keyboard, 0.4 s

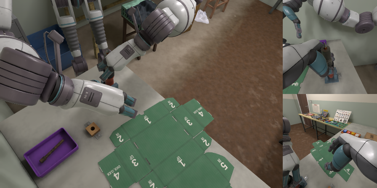R -22 453 274, 21 88 43, 93 -5 -37, 50, tips 21 23 153, 30 93 155, 6 93 155. L -71 545 468, -39 90 21, 55 5 83, 27, tips 21 -27 153, 39 -69 153, 7 -81 155. Base. Camera 1491, 9 83 55, 99 -11 0

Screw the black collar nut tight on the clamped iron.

L> a1 r1 w1 x14 thumb 1 0 -1 index 0 -1 -1 middle -1 1 -1
